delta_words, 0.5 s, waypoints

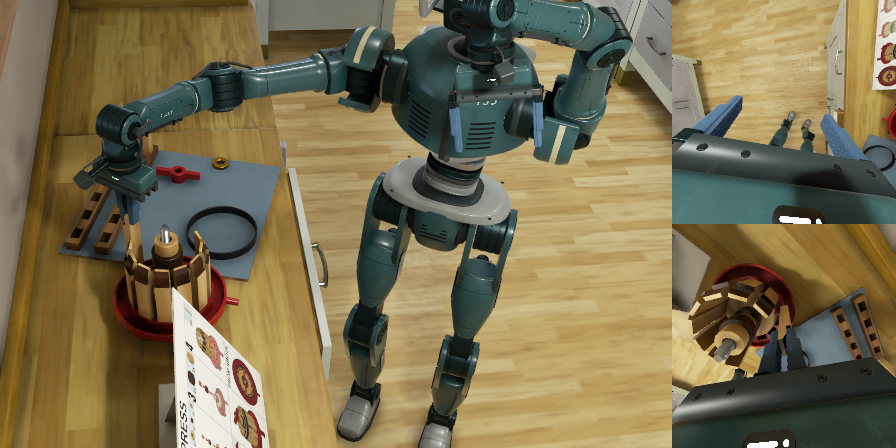R -314 1080 1192, 0 100 0, -88 0 48, 9. L 306 766 1062, 21 94 -27, -96 26 14, 110. Base. Camera 2239, 5 67 74, 100 -7 0

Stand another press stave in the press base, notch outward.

R right 9 down 20 near 11 ccw 1 close 9 L right 0 B500500500
